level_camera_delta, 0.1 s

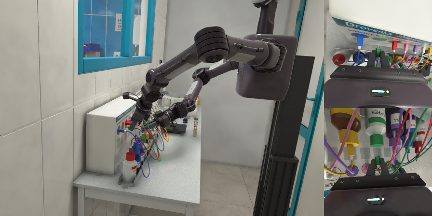R -58 380 1183, -85 42 -32, 35 0 -94, 14. L -109 348 1085, -37 85 38, 14 -35 92, 14. Base. Camera 555, 2 22 97, 100 -8 0

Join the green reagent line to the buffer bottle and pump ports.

R500500501500500500486 L500500500500500500486 B500500500
